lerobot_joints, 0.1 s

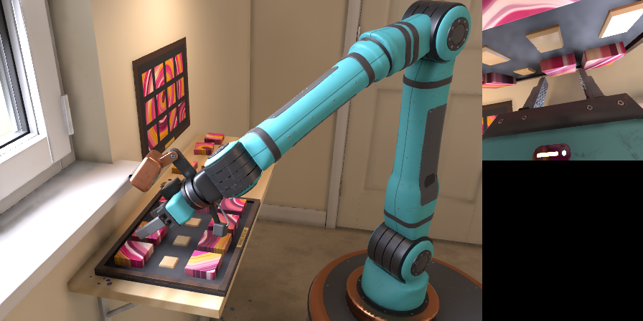R joints -32 -2 119 -61 39 86, 687 251 885, 76 -17 -63, 22 98 0, 61. Camera 495 991 1372, 1 -91 -42, -100 -1 0
{"j1.pos": -32.3, "j2.pos": -1.6, "j3.pos": 118.6, "j4.pos": -60.7, "j5.pos": 39.0, "j6.pos": 86.1, "grip.pos": 55}

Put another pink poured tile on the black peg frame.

{"j1.pos": -30.8, "j2.pos": -3.8, "j3.pos": 118.5, "j4.pos": -59.3, "j5.pos": 39.3, "j6.pos": 83.0, "grip.pos": 65}
